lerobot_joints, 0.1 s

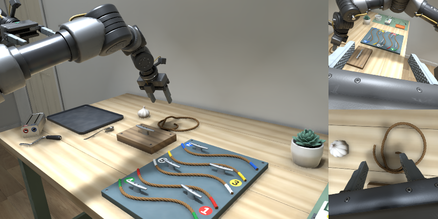R joints 106 8 -118 62 -52 6 -50, 753 -107 100, 46 12 -88, 33 -94 4, 65. L joints 93 43 -40 143 -60 2 -53, 389 59 375, 30 -90 -33, -95 -28 -11, 110. Torso joints 637. Camera 72 -895 412, 63 71 -32, 73 -68 -7
{"right_j1.pos": 105.6, "right_j2.pos": 7.9, "right_j3.pos": -118.2, "right_j4.pos": 61.9, "right_j5.pos": -52.2, "right_j6.pos": 6.5, "right_j7.pos": -49.8, "right_grip.pos": 59, "left_j1.pos": 93.0, "left_j2.pos": 43.5, "left_j3.pos": -39.7, "left_j4.pos": 142.9, "left_j5.pos": -60.2, "left_j6.pos": 1.6, "left_j7.pos": -53.4, "left_grip.pos": 100, "t1.pos": 637.0}

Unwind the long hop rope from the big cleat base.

{"right_j1.pos": 112.1, "right_j2.pos": 12.5, "right_j3.pos": -117.1, "right_j4.pos": 73.7, "right_j5.pos": -55.2, "right_j6.pos": 7.8, "right_j7.pos": -52.9, "right_grip.pos": 82, "left_j1.pos": 93.1, "left_j2.pos": 43.4, "left_j3.pos": -39.7, "left_j4.pos": 142.9, "left_j5.pos": -60.3, "left_j6.pos": 1.5, "left_j7.pos": -53.3, "left_grip.pos": 100, "t1.pos": 637.0}
